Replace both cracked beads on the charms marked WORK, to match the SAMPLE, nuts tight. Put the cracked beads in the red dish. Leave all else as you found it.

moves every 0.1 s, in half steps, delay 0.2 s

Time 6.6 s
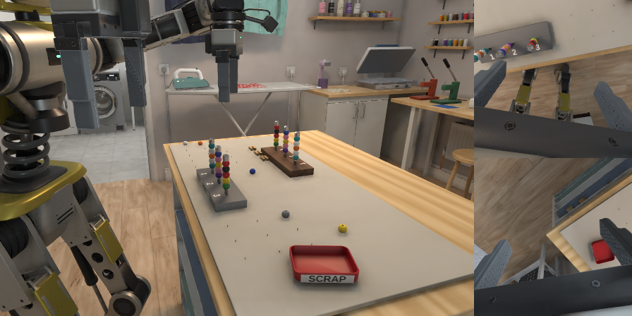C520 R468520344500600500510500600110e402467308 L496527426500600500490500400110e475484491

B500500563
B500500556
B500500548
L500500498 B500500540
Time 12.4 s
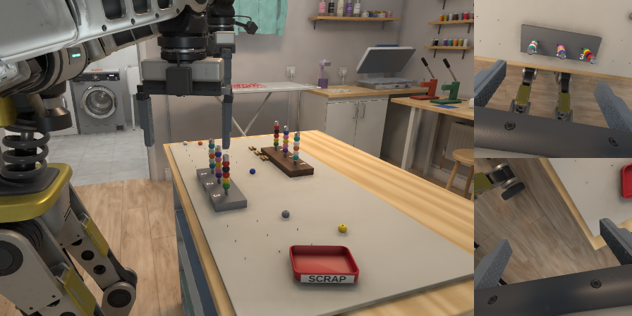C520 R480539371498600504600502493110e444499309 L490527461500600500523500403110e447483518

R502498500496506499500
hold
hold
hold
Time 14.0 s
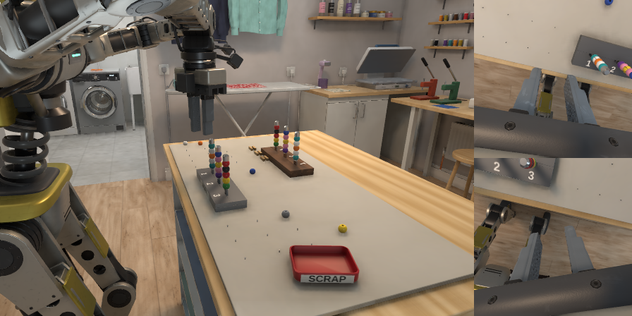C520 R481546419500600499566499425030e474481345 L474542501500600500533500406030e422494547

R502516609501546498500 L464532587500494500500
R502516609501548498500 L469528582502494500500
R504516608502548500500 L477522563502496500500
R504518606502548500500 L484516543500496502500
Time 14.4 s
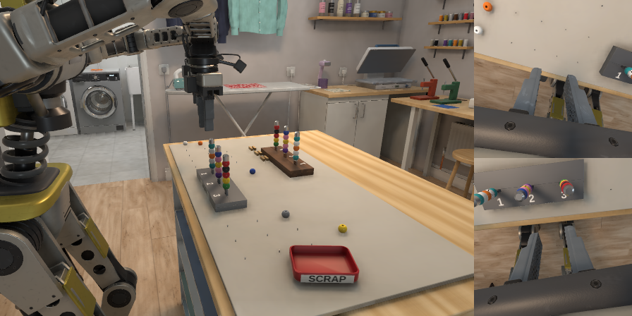C520 R481549442500600499537499407030e480480369 L467549520500600499537499407030e406500555

R503520602500546500500 L491508521
R502524592500544500500
R503530561501536498500
R503534528501528498500
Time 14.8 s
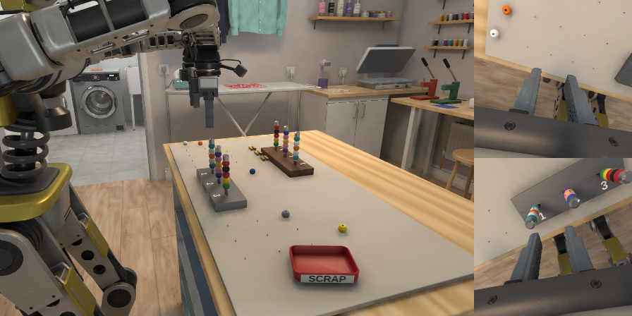C520 R481553465500600499503499400030e479483392 L463552528499600500539500408030e398502557

R504522509
R502508501
hold
hold
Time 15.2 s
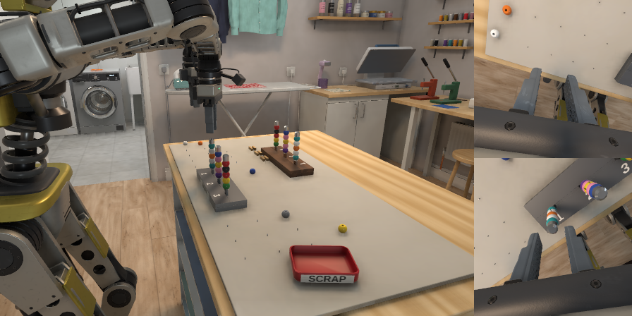C520 R482559471500600499487499401030e477486401 L464552528499600500539500408030e398502557

hold
hold
R500504500500520500500
R500510502500542500500e495492505
R500514502500562500500
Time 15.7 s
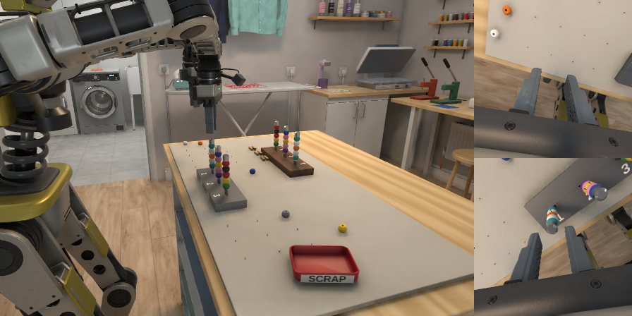C520 R482559471500600500485500401030e478486401 L464552528499600500539500408030e398502557

R500516502500574500500
R500518502502582500500
R500520500502584500500
R500518500500580500500
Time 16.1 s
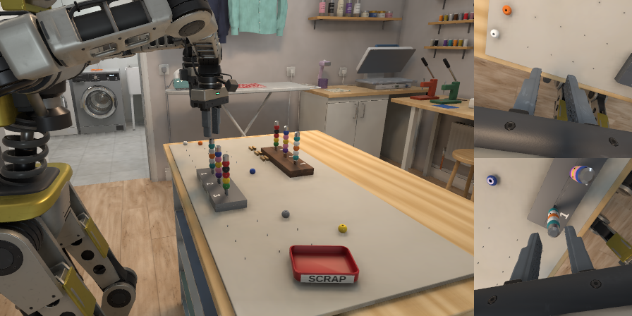C520 R482562471500600499441500419030e477485403 L464552528500600500539500408030e398502557

R500516500500574500500
R500512500500558500500
R500508500500538500470
R500504500500520500500
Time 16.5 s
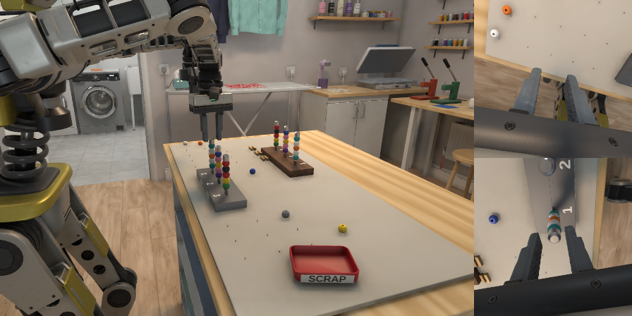C520 R482566471500600500407500464030e476485404 L464552528499600500539500408030e398502557

R500502500
hold
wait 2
R500502500500450500500
R500502500500400500500
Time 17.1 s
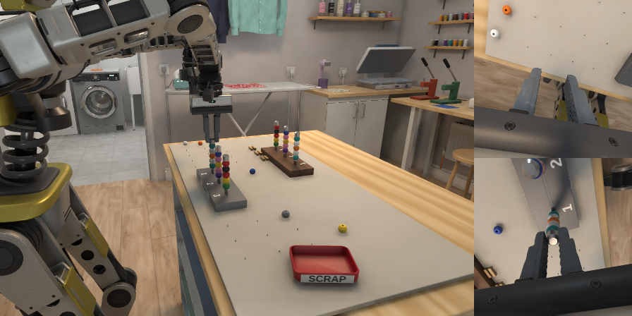C520 R482567471500600500403500476015e475484405 L464552528499600500539500408030e398502557

R500502500500380500500
R500502500500380500500
R500502500498380500500
R500502498498380500500
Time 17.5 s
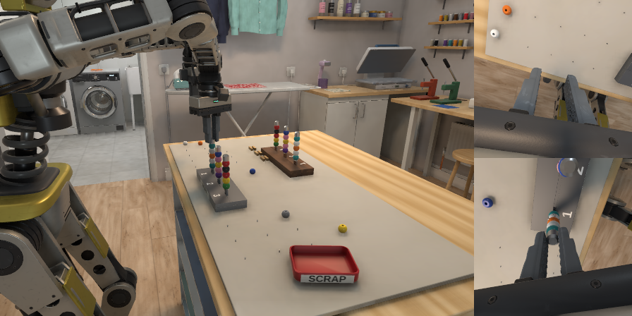C520 R482567471500600500432500427015e477487403 L464552528499600500539500408030e398502557

R500502498498378500500
R500502498500378500500
R502502500500380500500
R502502500498380500500
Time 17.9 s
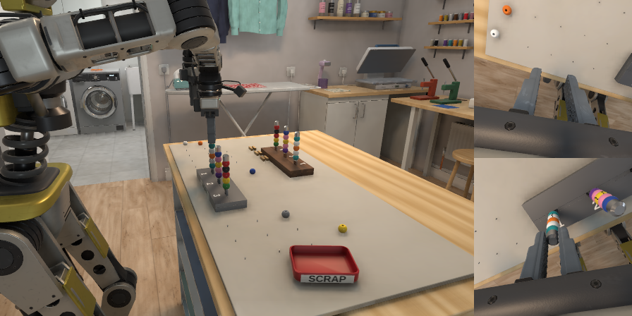C520 R482567471500600500514500401015e478491402 L464552528499600500539500408030e398502557

R502502500498380499500
R501502498500380498500
R501502498500378498500e501504498
R502502500500378500500
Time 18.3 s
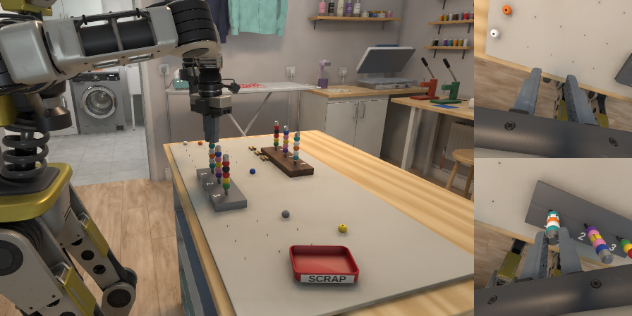C520 R482567471500600500586500448015e479495401 L464552528500600500539500408030e398502557

R502502500498380500500
R502502500500380500500
R500502500500378498500
R500502500500380498500
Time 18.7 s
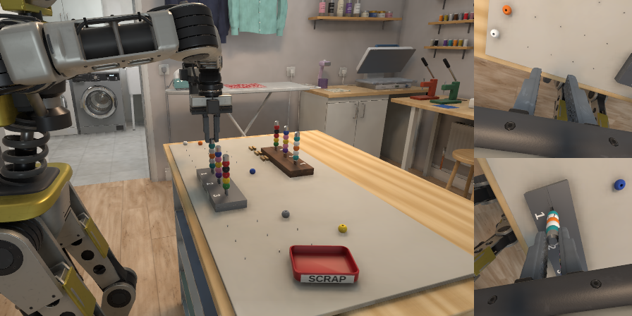C520 R482567471500600500594500534015e480497400 L464552528500600500539500408030e398502557

R502502500500380500500
R502502500500380500500
R502502500500378500500
R500502500500378500500
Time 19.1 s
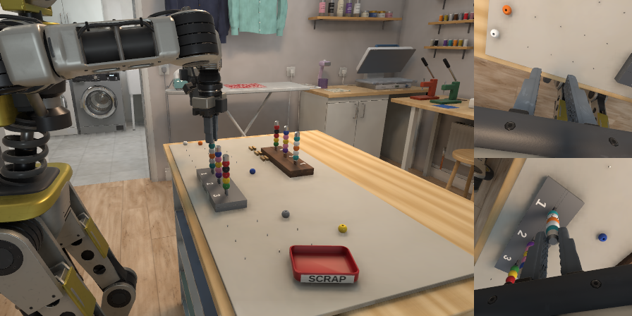C520 R482567471500600500532500595015e480499400 L463552528500600500539500408030e398502557

R500502500498380499500
R500502500498380499500
R500502500500378500500
R502502500500386500510
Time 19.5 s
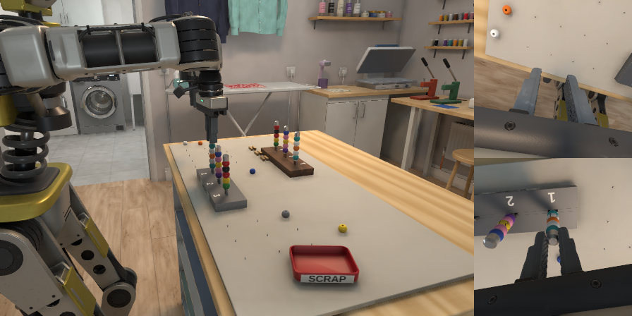C520 R482567471500600500447500585015e481501399 L464552528499600500539500408030e398502557

R502502500500428498500
hold
hold
R500500500500500500500
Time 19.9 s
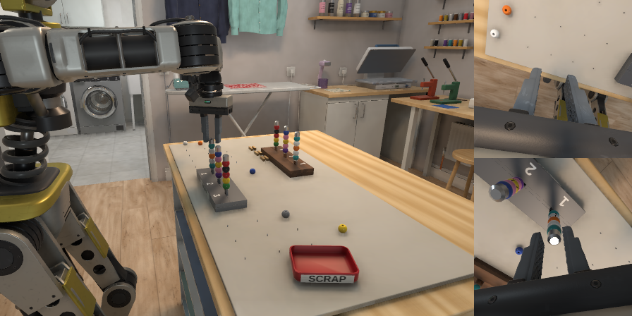C520 R482567471500600500403500526025e481503399 L464552528499600500539500408030e398502557

R500500500
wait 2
R500500500500550500500e499490502
R500500500500600500500 Le498496500
R498500500500620500500
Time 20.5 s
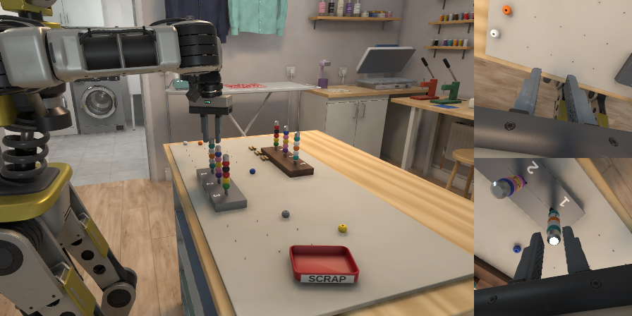C520 R482567471500600500403500524025e481503399 L464552528499600500539500408030e398502557

R500500500500620500500
R500500500500620500500
R500500500500620500500
R500500500502622500500
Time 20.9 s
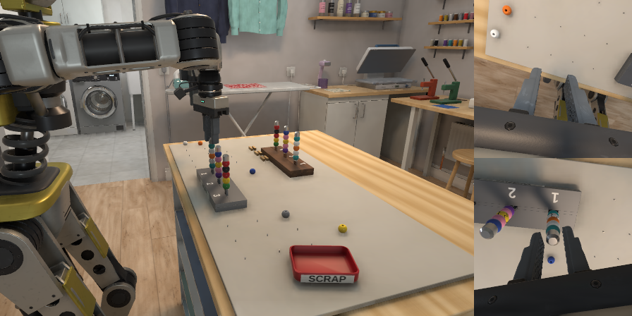C520 R482567471500600500449501586025e480500400 L464552528500600500539500408030e398501557

R500500500502622500500
R500500500500620500500
R500500500500620500500
R500500500500620500500
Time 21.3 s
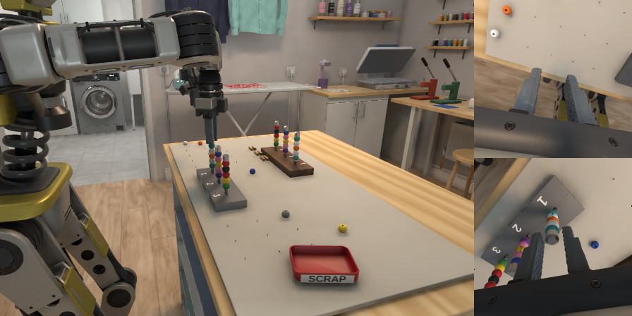C520 R482567471500600500535500594025e480499400 L464552528499600500539500408030e398501557

R500500500500622500500e497484503
R500500500500622500500
R500498500502620500500
R500500500501620498500
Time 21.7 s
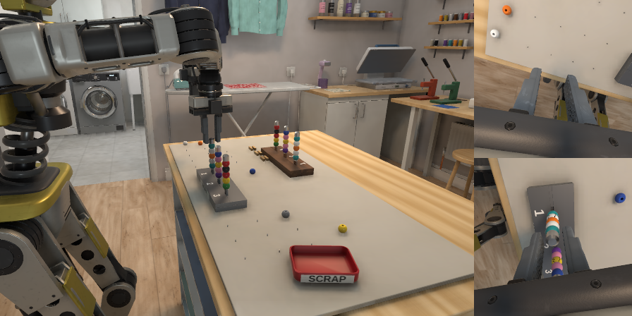C520 R482567471500600499595500531025e480497401 L464552528499600500539500408030e398501557

R500500500500620500500
R500500500500620500500
R502500500500622500500
R500500500500622500500
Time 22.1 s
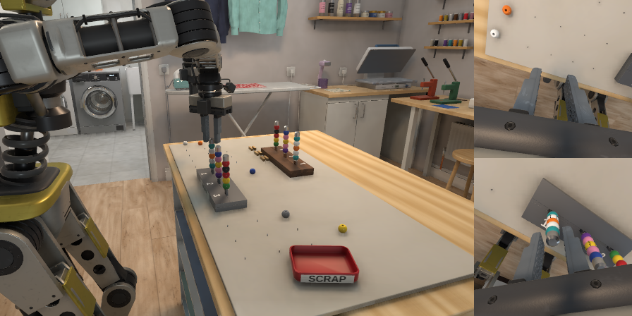C520 R482567471500600500584500446025e479494401 L464552528499600500539500408030e398501557

R500500500500620500500e493480506
R500500500500620500500
R500500500500620500500
R500500500500620500500
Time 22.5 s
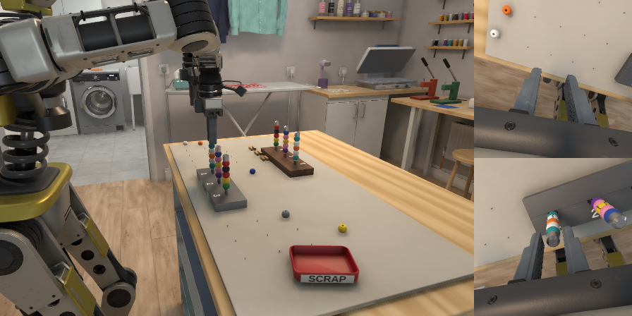C520 R482567471500600500511500401025e478491402 L464552528499600500539500408030e398501557

R500500500500622500500
R500500500500622500500
R500500500500612500475
R500500500500570500500
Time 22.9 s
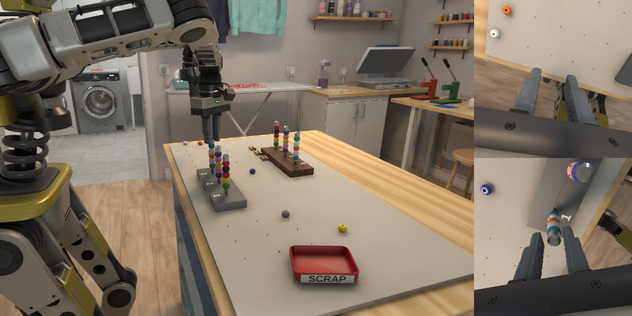C520 R482567471500600500429500429025e477488403 L464552528499600500539500408030e398501557

R500498500500526500500
hold
R500500500
hold
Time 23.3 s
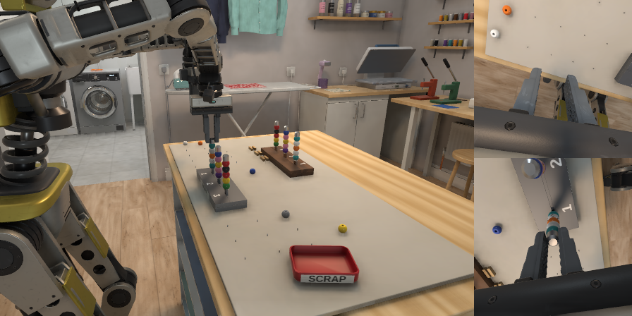C520 R482567471500600500403500476015e476485404 L464552528499600500539500408030e398501557

hold
R500500500500450500500
R500500500500402500500
R500500500500382500500
R500500500500380500500
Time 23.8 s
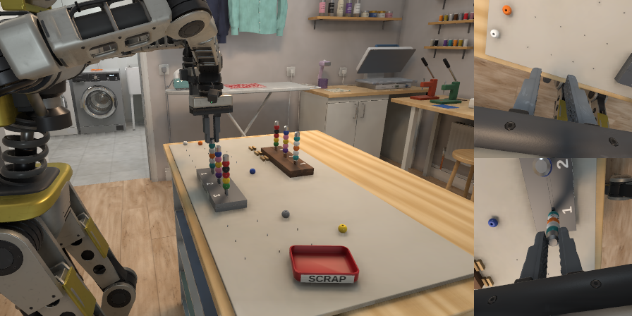C520 R482567471500600500412500453015e476486404 L464552528499600500539500408030e398501557

R500500500500380500500
R500500500500380500500
R500500500500378500500
R500500500500378500500
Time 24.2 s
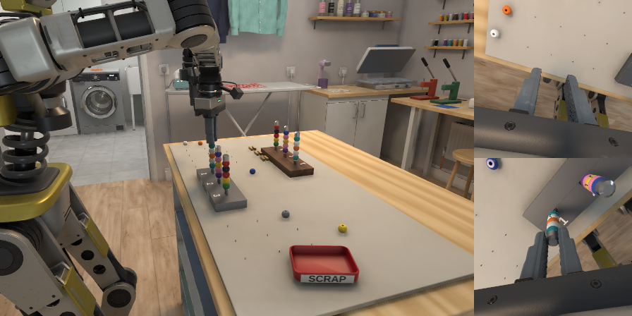C520 R482567471500600500480500402015e478490402 L464552528499600500539500408030e398501557

R502500500500380498500
R502500500500380498500e501506498
R500500500500380500500
R500500500498380500500
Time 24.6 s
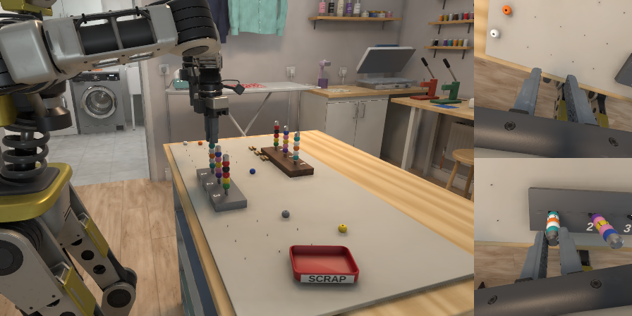C520 R482567471500600500564500423015e479494401 L464552528499600500539500408030e398501557

R501500498500378498500
R501500498500378498500
R502500500500380500500 L500500500
R500500500498380500500
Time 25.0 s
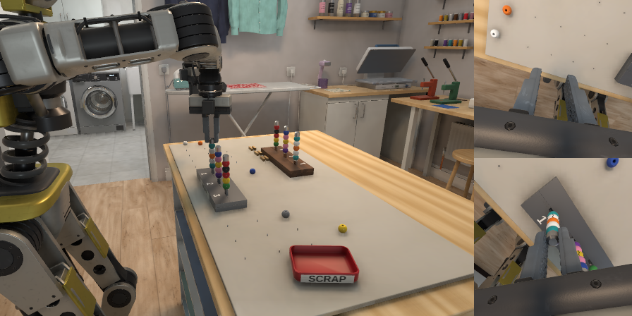C520 R482567471500600500600500502015e480496401 L464552528500600500539500408030e398502557

R500500500500380498500
R500500500500378498500
R502500500500378500500
R502500501500380500500
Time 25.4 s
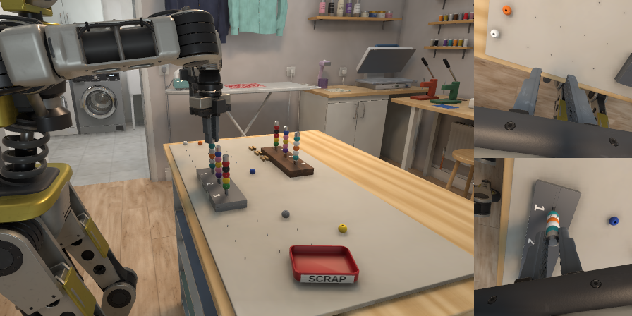C520 R482567471500600500562500579015e480499400 L464552528500600500539500408030e398502557

R500500500500380500500
R500500500500380500500e500500500
R500500500500378500500
R500500500500378498500
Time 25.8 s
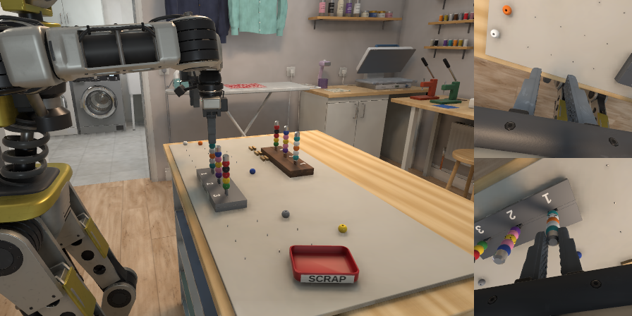C520 R482567471500600500477500597015e481501400 L464552528499600500539500408030e398502557

R500500500500380498500
R500500500498388500510
R502500500498428500500
hold
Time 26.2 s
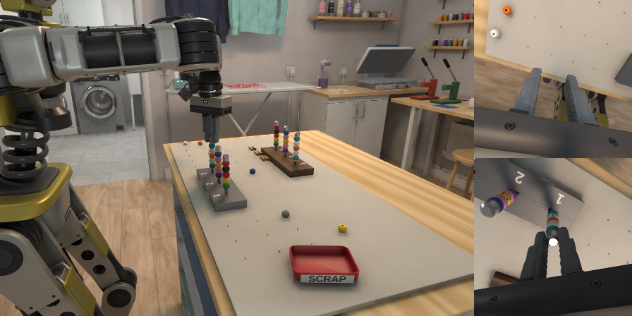C520 R482567471500600500410500544016e481502399 L464552528499600500539500408030e398501557

R498500500500496498500
hold
R500500500
hold
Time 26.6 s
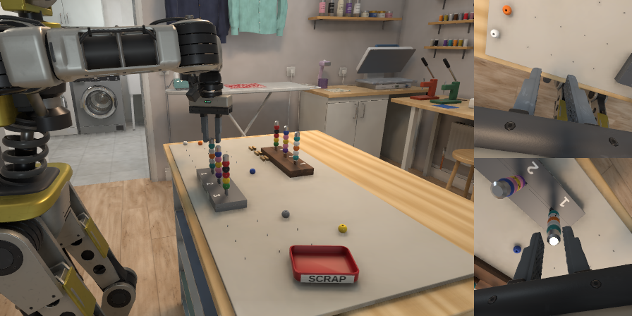C520 R482567471500600500403500524025e481502400 L464552528499600500539500408030e398501557

hold
R500500500500550500500
R500500500502600500500
R500500500502618500500
R500500500500620500500
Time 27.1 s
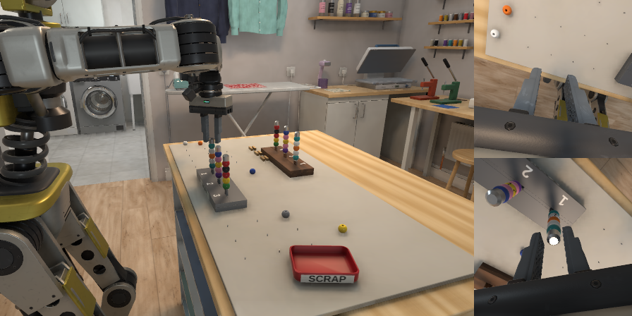C520 R482567471500600499412501547025e481502400 L464552528499600500539500408030e398501557

R500500500500620500500e498488500
R500500500500620500500
R500500500502622500500
R500500500502622500500
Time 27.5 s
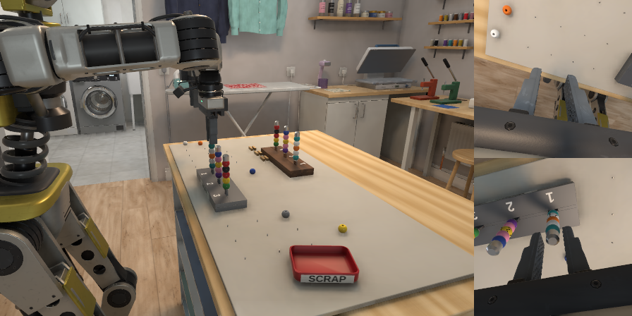C520 R482567471501600500480501598025e480501400 L464552528499600500539500408030e398502557

R500500500500620500500
R500500500500620500500
R500500500500622500500
R500500500502622500500e498484500
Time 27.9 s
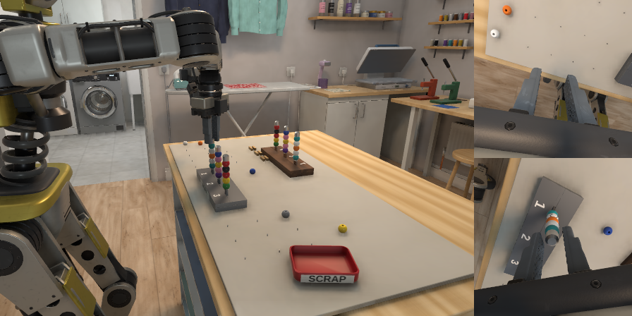C520 R482567471500600499564500577025e480499400 L464552528499600500539500408030e398502557

R500500500502620500500
R500498500500620500500
R500500500500620500500
R500500500500620500500
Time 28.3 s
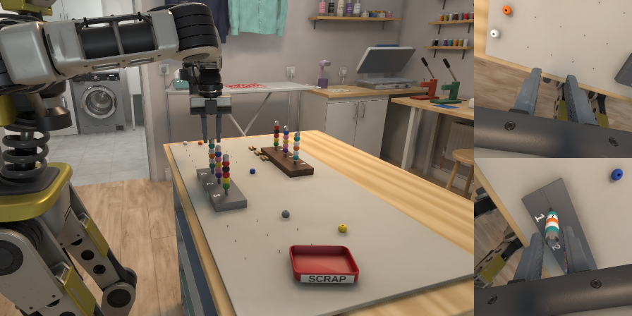C520 R482567471500600500600500499025e480496400 L464552528500600500539500408030e398501557

R498500500500620500500
R500500500500622500500
R500500500500622500500
R500500500500620500500e493478506
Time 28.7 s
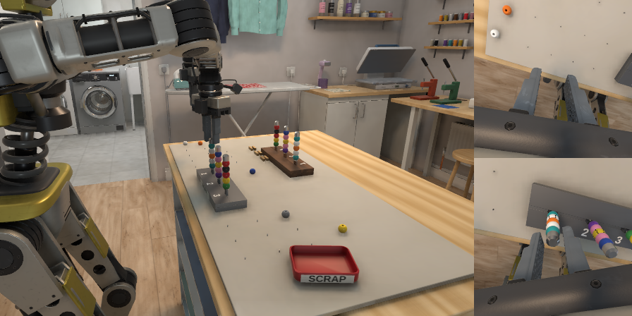C520 R482567471500600500562500422025e479494401 L464552528499600500539500408030e398501557

R500500500500620498500
R500498502500622498500
R500500500500622500500
R502500500502620500500
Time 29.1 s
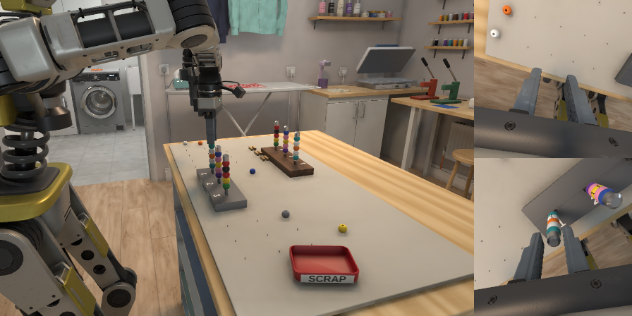C520 R482567471500600500478500403025e478490402 L464552528499600500539500408030e398501557

R500500500502620500500
R498500500500612500475
R500500500500572500500
hold
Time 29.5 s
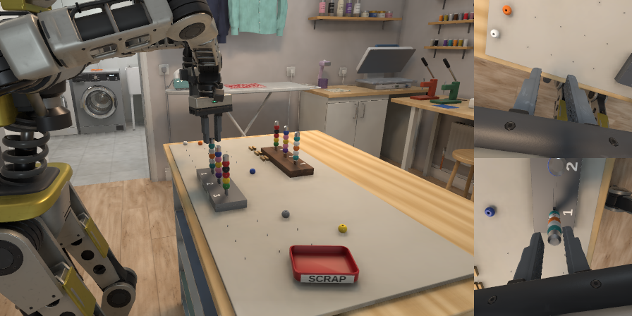C520 R482567471501600500410501456025e477487404 L464552528499600500539500408030e398501557

hold
R500500500500500500500
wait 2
R500500500500450500500
R500500500500400500500
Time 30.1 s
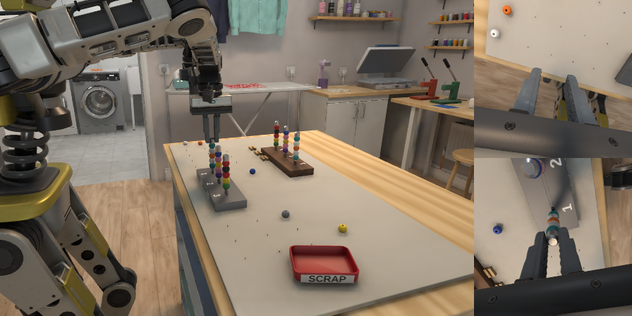C520 R482567471500600500403500476015e476485404 L464552528499600500539500408030e398501557

R500500500500380500500
R500500500500380500500
R500500500500380500500
R502500500498380500500
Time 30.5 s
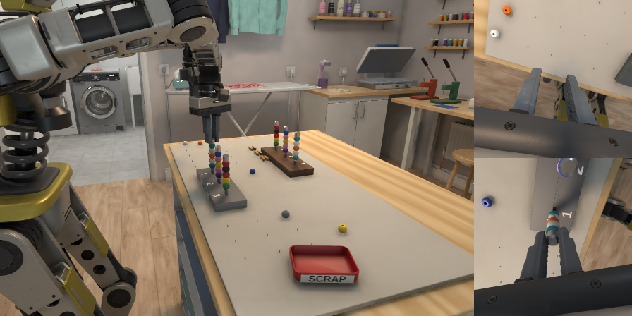C520 R482567471500600500432500427015e477488403 L464552528499600500539500408030e398501557

R502500500500380500500
R500500500500380500500
R500500498500378498500
R500500500500378498500
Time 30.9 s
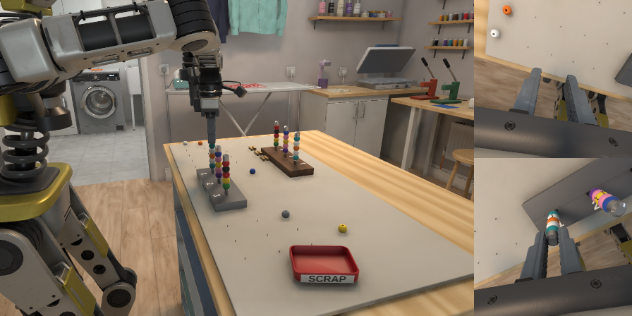C520 R482567471500600500514500401015e479492402 L464552528499600500539500408030e398501557

R502500500500380500500
R502500500500380500500
R502500500500380498500
R500500500500378498500
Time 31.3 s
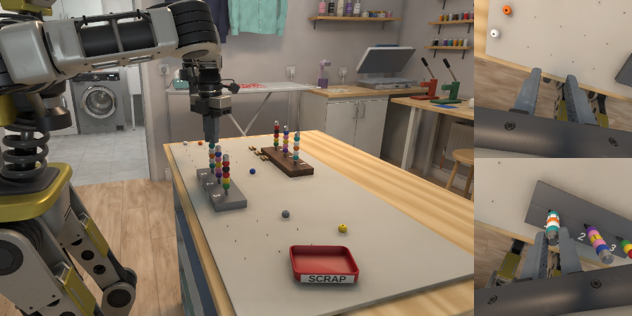C520 R482567471500600500586500449015e480496401 L464552528500600500539500408030e398501557

R500500500500378498500e500502500
R502500500500380500500
R502500500500380500500
R502500500500380498500
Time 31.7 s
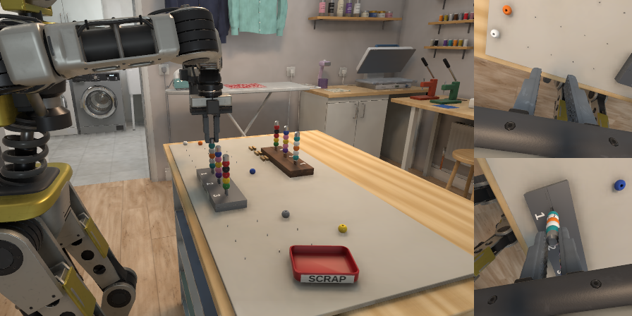C520 R482567471500600500594500535015e480498400 L464552528499600500539500408030e398502557

R500500500500378498500
R500500500500378500500
R500500500500380500500
R500500500500380500500
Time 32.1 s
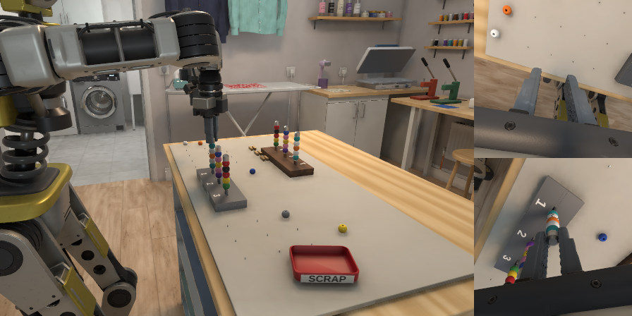C520 R482567471500600500532500595015e480500400 L464552528500600500539500408030e398502557

R500500500500378498500
R500500500500378498500
R500500500498380499500
R500500500498388500510
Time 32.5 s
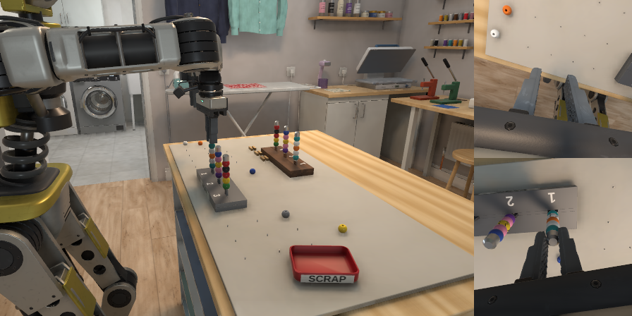C520 R482567471500600500446500584015e481502399 L464552528499600500539500408030e398502557

R502500500500428500500
hold
R500500500500496498500
hold
